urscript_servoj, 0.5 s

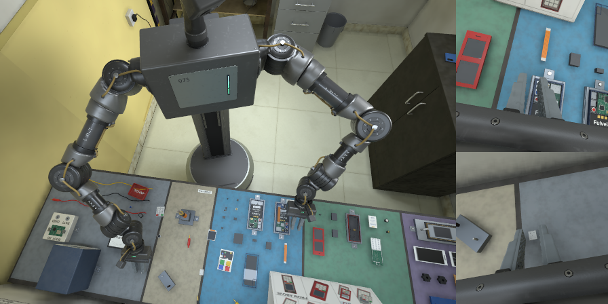R joints 56 46 -94 78 -16 -39 -69, 644 -410 36, 65 -16 -74, -24 -97 0, 21. L joints 77 45 -123 98 -12 -31 -72, 593 280 85, 59 -19 -79, -31 -95 0, 17. Torso joints 857. Base. Camera 644 2 1113, -40 5 -91, 17 98 -3
servoj([0.9773, 0.8018, -1.6454, 1.3563, -0.2763, -0.6869, -1.1969]) # right
rq_move(205) # right
servoj([1.3485, 0.7793, -2.1411, 1.7078, -0.2113, -0.5388, -1.2651]) # left
rq_move(215) # left
set_torso([0.857])
set_base([0.000, 0.000, 0.0000])

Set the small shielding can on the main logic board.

servoj([0.9553, 0.7546, -1.6586, 1.2524, -0.2231, -0.6248, -1.2252]) # right
set_base([0.000, 0.000, -0.0005])
